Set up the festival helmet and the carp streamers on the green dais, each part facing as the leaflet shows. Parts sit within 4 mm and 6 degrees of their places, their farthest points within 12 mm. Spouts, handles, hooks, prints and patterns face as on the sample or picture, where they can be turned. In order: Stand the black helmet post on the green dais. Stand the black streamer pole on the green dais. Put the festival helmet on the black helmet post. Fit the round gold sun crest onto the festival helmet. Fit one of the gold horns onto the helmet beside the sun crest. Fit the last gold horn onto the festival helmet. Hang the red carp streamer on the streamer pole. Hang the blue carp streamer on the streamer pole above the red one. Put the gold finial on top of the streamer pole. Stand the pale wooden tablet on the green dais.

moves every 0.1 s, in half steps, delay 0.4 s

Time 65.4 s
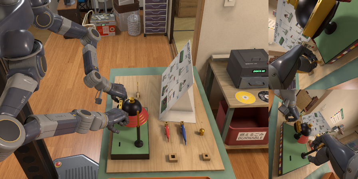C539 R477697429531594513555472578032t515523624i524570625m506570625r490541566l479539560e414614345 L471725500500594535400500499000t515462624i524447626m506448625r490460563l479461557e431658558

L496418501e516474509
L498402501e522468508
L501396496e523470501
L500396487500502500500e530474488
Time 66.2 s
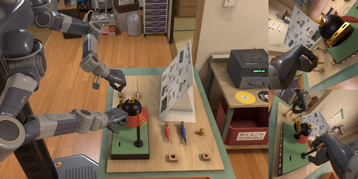C539 R477697429531594513555472578032t515523624i524570625m506570625r490541566l479539560e414614345 L471697500500594535400501500000t515463624i524448626m506448626r490459561l479460555e438649560

L509484402e534490402
L507496409499502498500e524492414
L503506434e512496437
L500518468499502498500
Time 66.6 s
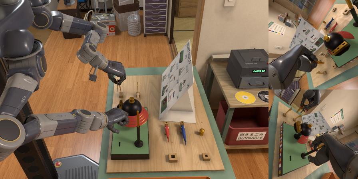C539 R477697429531594512555472578032t515523624i524570625m506570625r490541566l479539560e414614345 L473682485501594534400500502000t515463624i524448626m506448626r490459561l479460555e449646542

L499520492
hold
L499502503
hold
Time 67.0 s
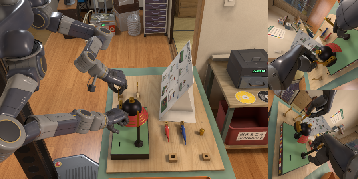C539 R477697428531594513555472578032t515523624i524570625m506570625r490541566l479539560e414614345 L474682467502594535400501503000t515463624i524448626m506448626r490459561l479460555e452645528

hold
hold
L497508503500504494500
L497514505501506491500
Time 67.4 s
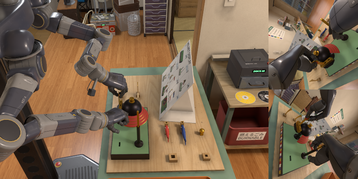C539 R477697429531594513555472578032t515523624i524570625m506570625r490541566l479539560e414614345 L475685467502594535400501504000t515463624i524448626m506448626r490459561l479460555e452645528

L497510503502504493500
hold
hold
hold
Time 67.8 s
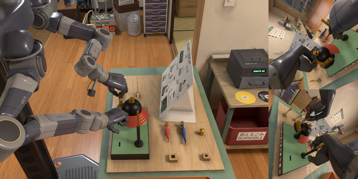C539 R477697428531594513555472578032t515523624i524570625m506570625r490541566l479539560e414614345 L475686467506594535400504506000t515463624i524448626m506448626r490459561l479460555e451646529

L498502501
L497506503
L497508503
L498508501
